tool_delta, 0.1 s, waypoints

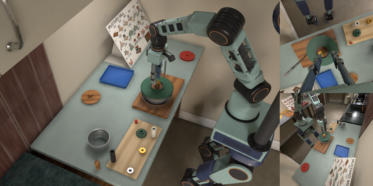R 82 880 967, 0 100 0, -48 0 -88, 39. Base. Camera 1070, 0 72 70, 100 0 0

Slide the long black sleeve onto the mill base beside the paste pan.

R500575493500500458500 B500499500
